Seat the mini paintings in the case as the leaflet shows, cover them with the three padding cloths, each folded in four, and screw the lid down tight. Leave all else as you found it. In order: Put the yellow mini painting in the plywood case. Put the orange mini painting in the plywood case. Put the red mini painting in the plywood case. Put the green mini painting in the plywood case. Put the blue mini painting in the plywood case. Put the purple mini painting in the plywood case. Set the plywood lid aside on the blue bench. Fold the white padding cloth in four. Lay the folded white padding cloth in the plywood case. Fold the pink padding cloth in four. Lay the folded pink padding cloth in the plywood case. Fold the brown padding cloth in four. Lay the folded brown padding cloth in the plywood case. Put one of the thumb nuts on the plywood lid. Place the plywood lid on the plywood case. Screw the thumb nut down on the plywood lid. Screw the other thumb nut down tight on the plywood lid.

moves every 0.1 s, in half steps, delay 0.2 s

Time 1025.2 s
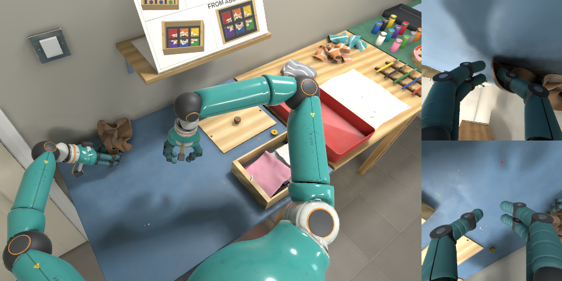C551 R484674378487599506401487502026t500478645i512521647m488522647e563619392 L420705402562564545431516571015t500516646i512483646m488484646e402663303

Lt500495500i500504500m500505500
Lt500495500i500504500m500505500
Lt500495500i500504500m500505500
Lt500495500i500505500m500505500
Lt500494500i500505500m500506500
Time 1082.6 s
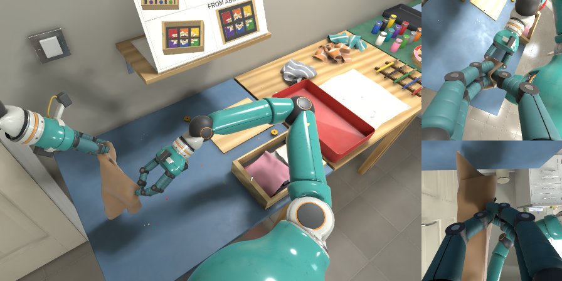C551 R459668347431548446562501421000t500497645i512499645m488504648e570644400 L442624348551579534581469450000t500506646i512495647m488497647e396627275

hold
hold
hold
hold
hold
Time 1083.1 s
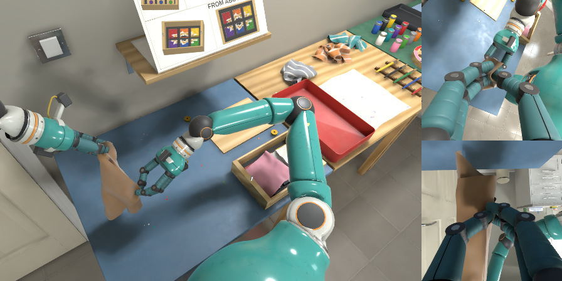C551 R459668347431548446562501421000t500497645i512499645m488504648e570644400 L442624348551579534581469450000t500506646i512495647m488497647e396627275

hold
hold
hold
hold
hold
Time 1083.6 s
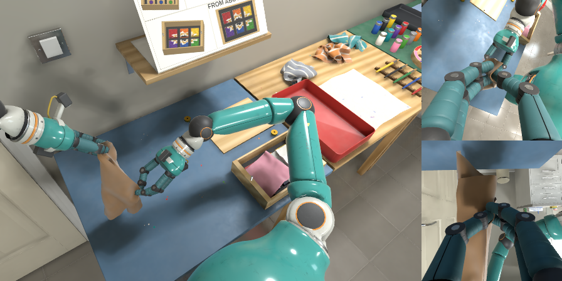C551 R459668347431548446562501421000t500497645i512499645m488504648e570644400 L442624348551579534581469450000t500506646i512495647m488497647e396627275

hold
hold
hold
hold
hold
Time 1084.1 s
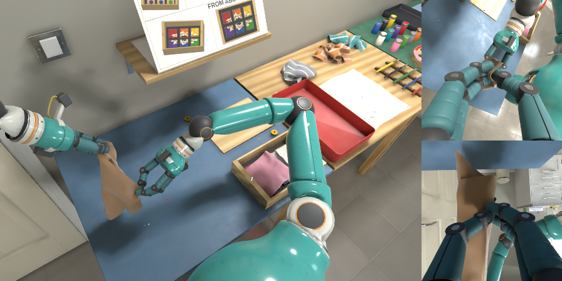C551 R459668347431548446562501421000t500497645i512499645m488504648e570644400 L442624348551579534581469450000t500506646i512495647m488497647e396627275

hold
hold
hold
hold
hold
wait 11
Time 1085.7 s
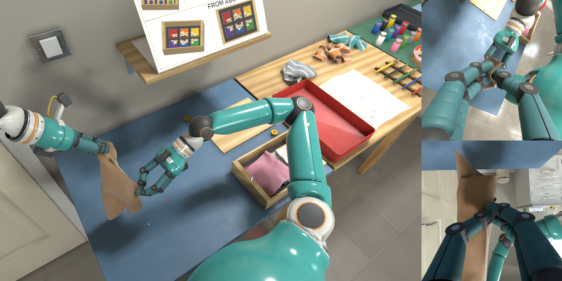C551 R459668347431548446562501421000t500497645i512499645m488504648e570644400 L442624348551579534581469450000t500506646i512495647m488497647e396627275

hold
hold
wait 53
R502498501 L501500498498496499500
R504498499501500498500 L501502498496494501500
R506500500503500497500 L501502498494492500500
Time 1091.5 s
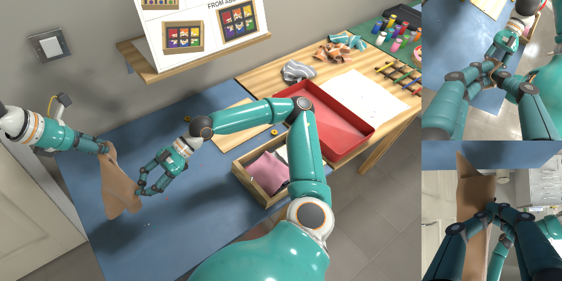C551 R459668347431548446562501421000t500497645i512499645m488504648e570644400 L442624348550580534581469451000t500506646i512495647m488497647e396627275

R508500503503500497500 L503502497492490499500
R509498503503502497500 L503502497491488501500
R509498503503502497500 L503502497491488501500
R510498502504500495500 L503502497491486501500
R510498502506500496500 L503502497489484500500
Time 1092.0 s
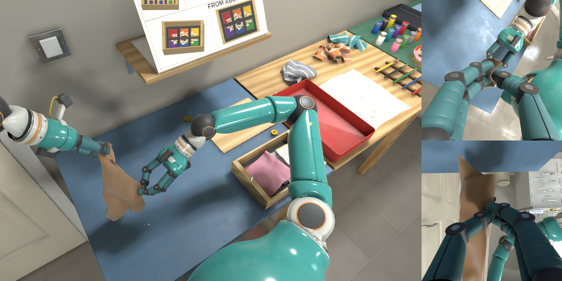C551 R461668348432551448561501421000t500497645i512499645m488504648e571643400 L442625347547582533586466461000t500506646i512495647m488497647e396625274

R511496504506502496500 L504502495489484500500
R513496505504502495500 L504504495489482500500
R514496503506500496500 L502504494487480500500
R514496503506500494500e508480495 L502504494487480502500
R513494505506502494500 L504504495489480502500
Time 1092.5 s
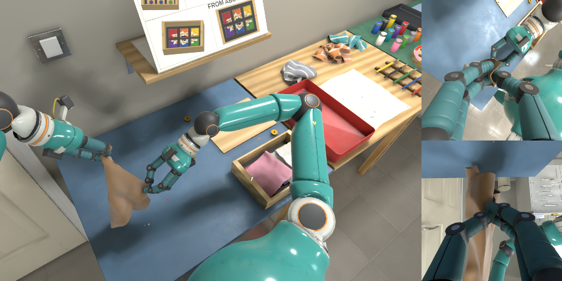C551 R465667349433557451560502420000t500497645i512499645m488504648e573640399 L443626346542585531591463479000t500506646i512495647m488497647e397623274

R515494505506502494500 L506504496489478502500
R517494506506502494500 L505504493487476500500
R515492505506502494500 L505504493487476500500
R517492506509502493500 L505506493487474502500
R517492506509502493500 L506504494487474502500
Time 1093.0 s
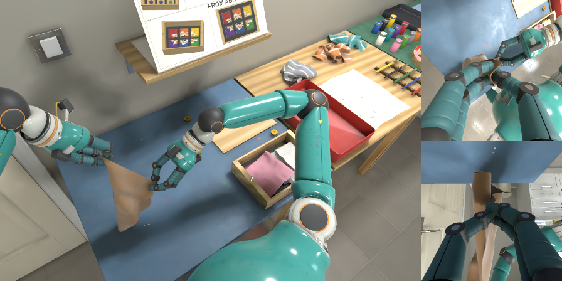C551 R469666350436563456559504419000t500497645i512499645m488504648e576635398 L444627344535589529593462503000t500505646i512495647m488498647e398621274

R519490507507502492500 L506504494489472502500
R519490507507502492500 L504506495489472502500e510482497
R517488506509502493500 L505504493489472502500
R517488506509502493500 L505504493489470502500
R518486509507502492500 L506506494488468504500
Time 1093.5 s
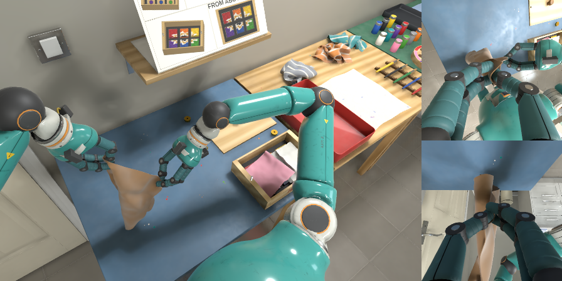C551 R474663352440571462558506419000t500497645i512499645m488504648e579632396 L445628343526593526589466532000t500505646i512495647m488498647e400617274

R518486509507502492500 L506506494488468504500
R517484506509502493500 L505506493490470503500
R517484506509502493500 L505504493492470504500
R516484508509502493500e505480491 L505504491492468504500
R516484508509502493500 L507506492492466504500
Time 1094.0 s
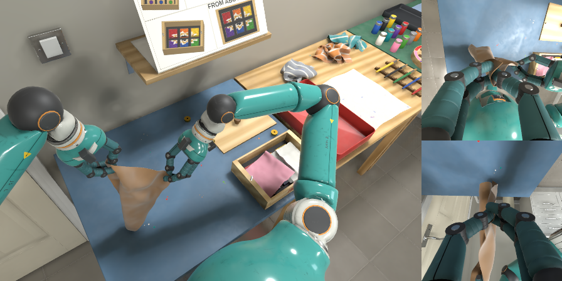C551 R479660354444577470557508418000t500497645i512499645m488504648e580628394 L446630341516596523576473559000t500505646i512495647m488498647e402614274

R517482506509502493500 L506506494492468504500
R515482505509502493500 L505506493492468504500
R512482507509502493500 L505506493494468504500
R512480507509502493500 L506506494494468504500
R513482505509502493500 L507504492496466505500
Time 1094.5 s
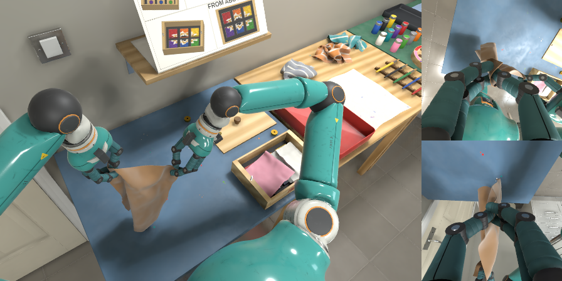C551 R484655356449583477556511418000t500497645i512499645m488504648e581624392 L447632339506598520554480582000t500505646i512495646m488498647e404610275

R511482504509502493500 L505506493495466507500e514482497
R509482503509502493500 L505506493496468505500
R510482502509502493500 L506506494498470506500
R509482503507504492500 L505506493498470506500
R509482503507504492500 L505504493498470506500
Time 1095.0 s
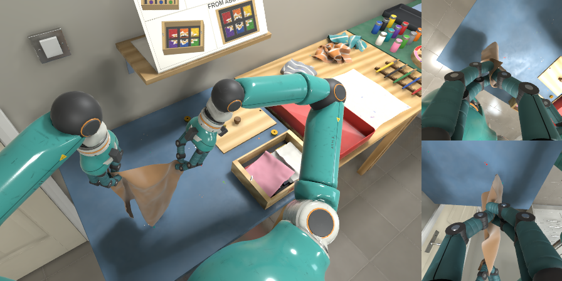C551 R487650358455588485555515418000t500497645i512499645m488504648e580620391 L449633337496599516527485595000t500505646i512495646m488498647e408606275

R508484501509502493500 L505504493500470506500
R508484501508502495500 L506506494500470506500
R506484502508502495500 L505506493501472504500e503500514
R506486502508502495500 L504504495502472505500e503502514
R504488499506502494500 L504506495502474507500
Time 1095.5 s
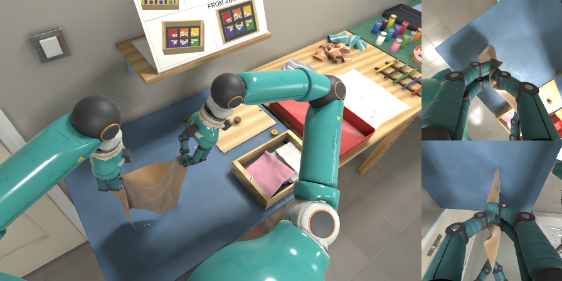C551 R490645358460591493554517417000t500497645i512499645m488504648e578616389 L450635335486598513499487599000t500505646i512495646m488498647e411603276

R504486499506502494500e481496500 L505506493500474506500
R504486499506502494500 L506502494502476505500
R504490499506502494500 L504504495502476505500
R504490499506502494500 L503504497502478505500
R504490499506502496500e485496501 L504504495502480505500
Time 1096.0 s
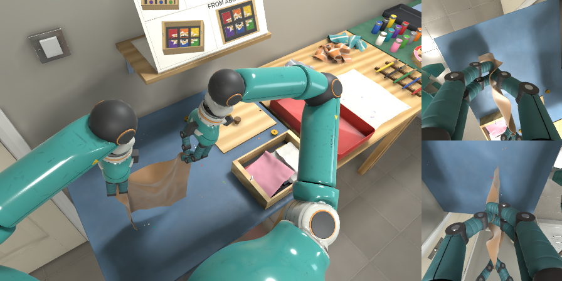C551 R491642359465594500553520418000t500497645i512499645m488504648e574614388 L451636333478597510476484596000t500505646i512495646m488498647e413602278

R503490499506500496500e484500503 L504504495502480505500
R503494499506500496500e485500501 L503504497503482503500
R503494499505502498500e487498500 L503504497503482503500
R503492499503502497500e491494497 L503502497504484506500e504498506
R503494499504502495500 L503502497502486505500
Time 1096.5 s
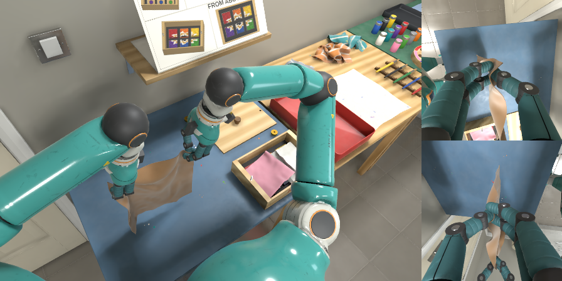C551 R492639359469595506553522418000t500497645i512499645m488504648e570612388 L452637332472596508459480589000t500505646i512495646m488498647e415599278

R500496500 L501502496501488503500e500506511
R500494500503500499500 L501502498503490503500
R503496499503500499500 L501502498503492503500
R501498498503500499500 L501500498502494501500
hold
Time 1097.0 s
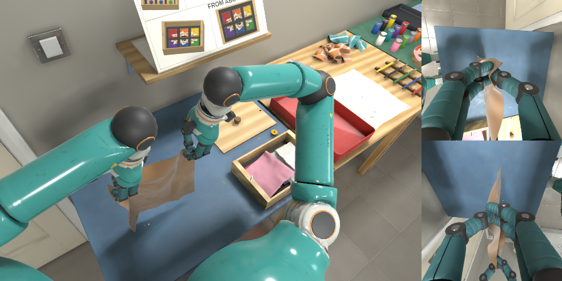C551 R493638359472596509553523418000t500497645i512499645m488504648e568611387 L452638331467594507450476583000t500505646i512495646m488498647e416600280

hold
hold
hold
hold
hold
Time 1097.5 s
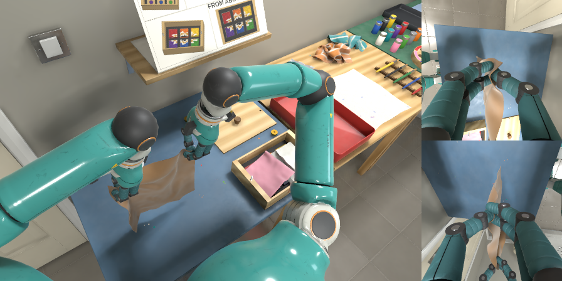C551 R493638359472596509553524418000t500497645i512499645m488504648e568610387 L452638331467594507448476582000t500505646i512495646m488498647e416599280

hold
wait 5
R505508498501500498500 L502510494
R509518493503500497500 L506520489
R512528491503502497500 L504528489
R510536495503502497500 L503536491499500497500
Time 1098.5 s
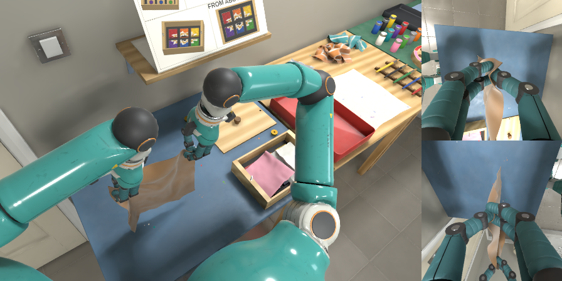C551 R493638358473596510553523418000t500497645i512499645m488504648e568611387 L453638331467594507448476582000t500505646i512495646m488498647e416599280

R504540501 L499540497
R497542508503500499500 L496540505
R491538514e502510507 L490538516502500501500
R486532522502500501500 L486534522504500501500
R482528527 L482528527
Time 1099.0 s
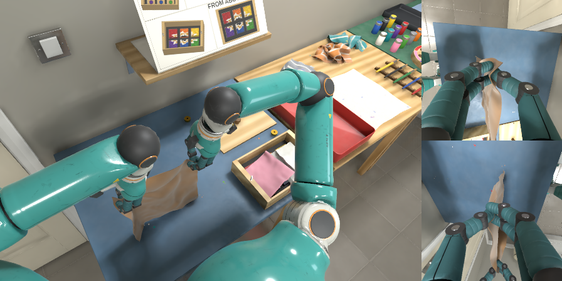C551 R495648358475596513553525419000t500497645i512499645m488503648e569614389 L453648329468594507448477582000t500505646i512495646m488498647e413603281

R480526531502500501500 L479526529502502501500
R478522532504500501500 L478522532504502501500
R478518532503500503500 L478518532504500501500
R478516532503500503500 L480516533503500503500
R479518535 L479516535
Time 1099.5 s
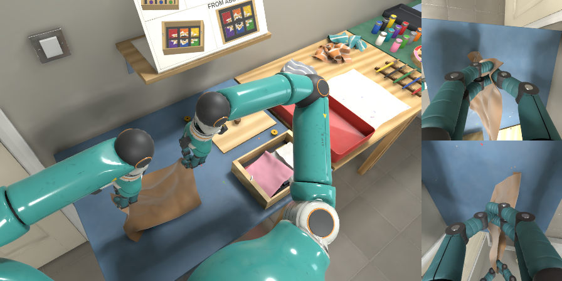C551 R490656366474595514553527419000t500497645i512499645m488504648e568617391 L448656337467594509449474582000t500505646i512495646m488498647e410607284

R478520532504500501500 L478520532504500501500e499508508
R478520532 L478522532504500501500
R478522530503500503500e495506502 L478520530504500501500
R480524531503502503500e495506502 L480522531504500501500
R481524529505502504500 L481524529505500504500
